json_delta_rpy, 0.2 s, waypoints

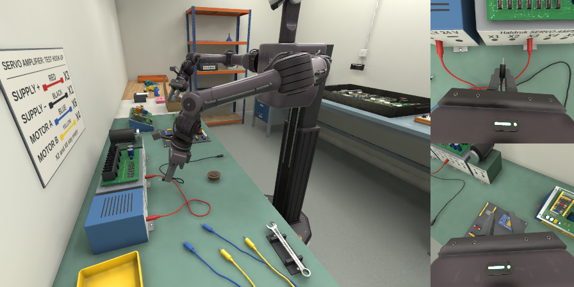R 554 -323 226, 55 39 -74, 58 -82 0, 32. L 639 256 84, 38 -4 -92, -10 -100 0, 12. Base. Camera 662 891 505, -27 -87 -43, -96 29 0

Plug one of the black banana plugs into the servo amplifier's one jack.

{"right": {"position": {"x": 0.0, "y": -0.1, "z": -0.2}}, "left": {"position": {"x": 33.3, "y": 14.9, "z": -23.2}, "rotation": {"roll": 0.0, "pitch": -0.4, "yaw": 6.0}, "grip": 0.00}, "base": {"forward": -0.4, "left": 0.0, "turn_left": 0.0}}
